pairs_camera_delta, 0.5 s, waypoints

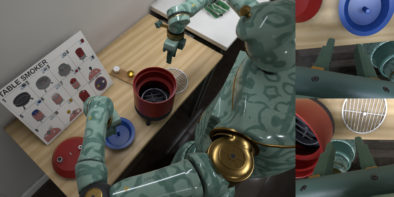R 103 -180 991, -4 55 83, 46 -73 50, 36. L -154 140 882, 0 53 85, 86 -43 27, 36. Base. Camera 1812, 1 -51 -86

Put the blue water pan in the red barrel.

R: position x=+39 y=-12 z=+164 rotation rx=+3.0 ry=-8.5 rz=-15.7 | L: position x=+17 y=-6 z=+126 rotation rx=+0.3 ry=-0.1 rz=+0.1 | base forward=+0 left=+0 turn_left=+0.0
